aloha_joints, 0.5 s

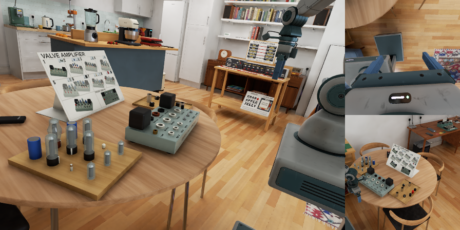R joints 12 -7 -34 130 -5 56 -43, 264 -232 1027, 0 0 -100, 0 -100 0, 110. Torso joints 484. Base. Camera 177 767 1128, 46 -82 -35, -84 -53 13
[0.210, -0.126, -0.594, 2.274, -0.085, 0.973, -0.753, 1.00, 0.484, 0.000, 0.000, 0.000]

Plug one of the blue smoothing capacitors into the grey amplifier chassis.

[0.211, -0.129, -0.595, 2.275, -0.086, 0.974, -0.753, 1.00, 0.484, 0.132, -0.006, -0.095]
